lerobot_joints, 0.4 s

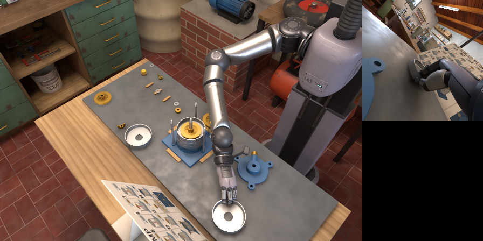R joints 76 35 83 85 -115 -10 16, 597 44 894, 29 34 -89, 58 68 45, 0, tips 16 36 103, 18 45 105, 6 43 104, -10 46 101. Torso joints 787. Base. Camera 937 213 1755, -41 -47 -78, -73 68 -3
{"j1.pos": 75.8, "j2.pos": 34.7, "j3.pos": 82.6, "j4.pos": 85.2, "j5.pos": -115.2, "j6.pos": -10.5, "j7.pos": 15.6, "grip.pos": 0, "thumb_x.pos": 15.7, "thumb_y.pos": 35.6, "thumb_z.pos": 102.8, "index_x.pos": 17.9, "index_y.pos": 45.5, "index_z.pos": 105.0, "middle_x.pos": 6.0, "middle_y.pos": 43.3, "middle_z.pos": 104.3, "ring_x.pos": -10.1, "ring_y.pos": 46.3, "ring_z.pos": 101.3, "t1.pos": 786.8, "forward.pos": 0.0, "left.pos": 0.0, "turn_left.pos": 0.0}

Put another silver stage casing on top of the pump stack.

{"j1.pos": 77.7, "j2.pos": 35.8, "j3.pos": 83.1, "j4.pos": 87.3, "j5.pos": -114.5, "j6.pos": -12.1, "j7.pos": 16.1, "grip.pos": 0, "thumb_x.pos": 15.7, "thumb_y.pos": 64.6, "thumb_z.pos": 84.8, "index_x.pos": 16.0, "index_y.pos": 24.5, "index_z.pos": 93.0, "middle_x.pos": 4.4, "middle_y.pos": 34.5, "middle_z.pos": 99.4, "ring_x.pos": -9.5, "ring_y.pos": 42.4, "ring_z.pos": 99.7, "t1.pos": 786.9, "forward.pos": 0.0, "left.pos": -0.2, "turn_left.pos": 0.0}
